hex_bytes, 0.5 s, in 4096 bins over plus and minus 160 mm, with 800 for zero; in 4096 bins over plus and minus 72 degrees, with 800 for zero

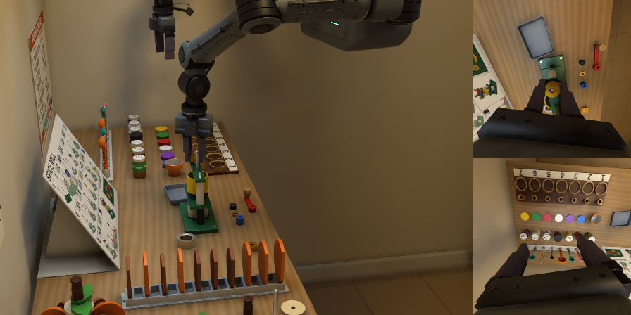R -235 524 2088, 0 100 0, 41 0 -91, 94. L -108 699 1613, 0 100 0, 98 0 -18, 28. Base. Camera 868, 0 40 92, 100 -1 0

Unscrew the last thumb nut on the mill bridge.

800800800800800800000800801800806803167FFF800800800
